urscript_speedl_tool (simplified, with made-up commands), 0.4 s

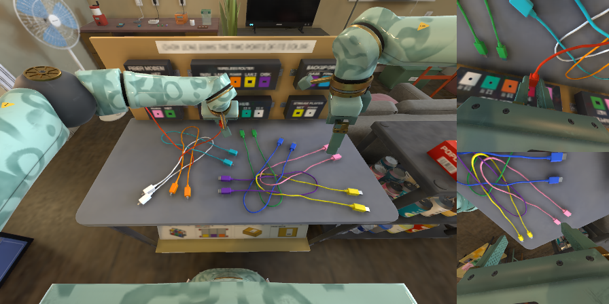R 275 300 304, 20 98 -8, 35 1 94, 110. L -27 392 465, -1 86 50, -100 0 -1, 16. Base. Head 0 51. Camera 479, 0 78 63, 100 0 0

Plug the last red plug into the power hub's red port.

right: speedl(in_tool([0.000, 0.000, 0.000, 0.00, 0.00, 0.00]), a=5)
right: rq_move(0)
left: speedl(in_tool([-0.008, -0.006, 0.021, 0.00, 0.00, 0.01]), a=5)
left: rq_move(255)
set_base([0.000, 0.000, 0.000])
set_head([0.00, 0.00])
